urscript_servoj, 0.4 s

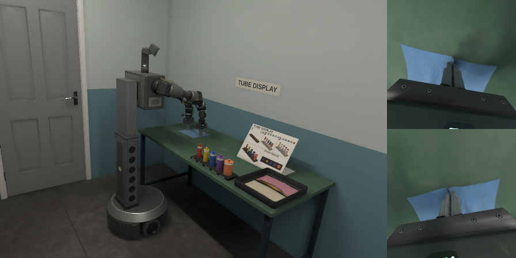R joints 76 -1 -122 43 -57 12 53, 613 -119 814, 0 0 -100, -100 2 0, 2. L joints 76 -8 -128 35 -56 19 53, 617 88 814, 0 1 -100, 100 -2 0, 3. Torso joints 832. Base. Camera -1064 -1945 1636, 62 72 -30, 77 -64 7
servoj([1.3329, -0.0187, -2.1365, 0.7518, -1.0022, 0.2145, 0.9264]) # right
rq_move(249) # right
servoj([1.3220, -0.1361, -2.2370, 0.6147, -0.9785, 0.3269, 0.9188]) # left
rq_move(249) # left
set_torso([0.832])
set_base([0.000, 0.000, 0.0000])

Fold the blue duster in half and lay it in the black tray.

servoj([1.3423, -0.0080, -2.1276, 0.7766, -1.0100, 0.2061, 0.9334]) # right
rq_move(255) # right
servoj([1.3334, -0.1232, -2.2204, 0.6460, -0.9854, 0.3103, 0.9245]) # left
rq_move(243) # left
set_base([0.000, 0.000, 0.0003])
